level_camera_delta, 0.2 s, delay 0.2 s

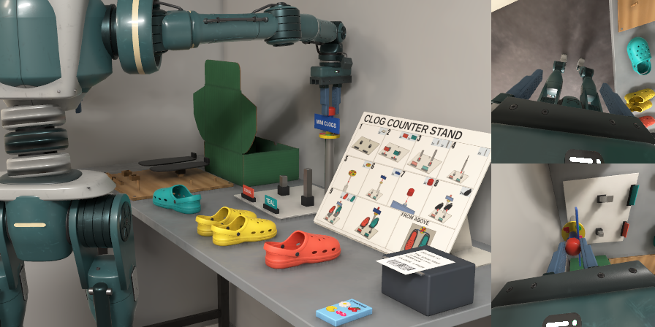R 230 247 1857, 0 100 0, -82 0 -57, 27. L -484 217 1709, 0 100 0, 100 0 -1, 110. Base. Camera 1294, 0 21 98, 100 1 0

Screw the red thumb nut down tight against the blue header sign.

R500500500500516500508 L500500500 B500500500
